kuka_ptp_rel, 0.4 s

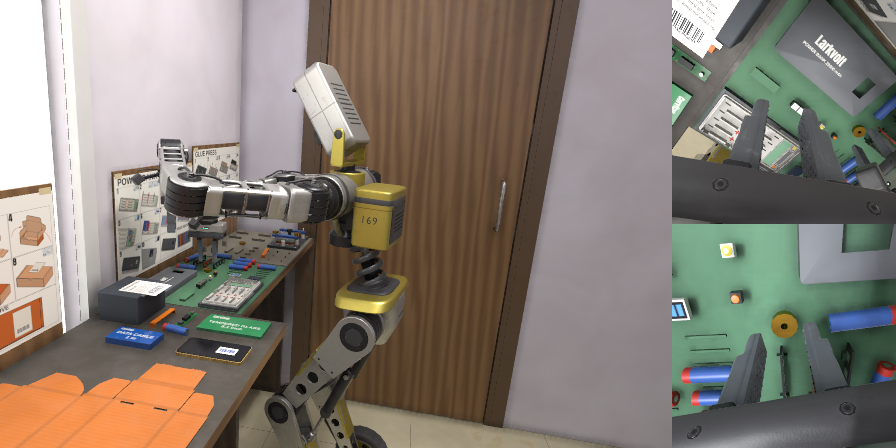R joints 84 -5 -92 60 -94 86 133, 479 78 51, 0 0 -100, 92 39 -1, 33. L joints 97 57 -82 100 -83 104 -95, 440 280 202, 0 0 -100, 64 -76 0, 27. Torso joints 364. Base. Camera -417 1194 515, 36 -90 -23, -92 -39 7

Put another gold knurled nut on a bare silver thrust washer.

R: PTP_REL {A1 -2.63, A2 -0.54, A3 -1.72, A4 -1.01, A5 -1.75, A6 -2.79, A7 -0.03}
